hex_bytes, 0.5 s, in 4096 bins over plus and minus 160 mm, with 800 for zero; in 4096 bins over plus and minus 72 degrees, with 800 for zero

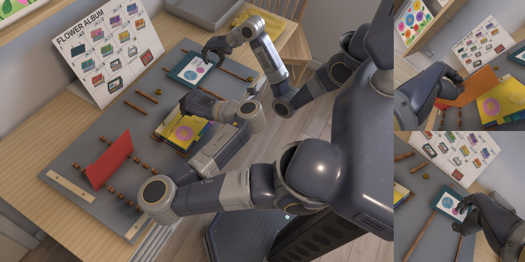R 122 813 876, 0 100 0, -84 0 54, 30, tips 15 24 124, 23 69 125, 7 69 125, -10 40 66, -22 39 59. L 25 727 567, -39 89 24, 75 46 -48, 0, tips 15 -41 123, 22 -52 125, 7 -51 125, -10 -43 56, -22 -42 50. Base. Camera 941, 6 83 56, 100 -7 0

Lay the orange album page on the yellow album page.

800800800800800800B108008008008008008008008008008008008008008008009199158C6A457FB801FFF800800800800800800800800800800800800800800800800800800
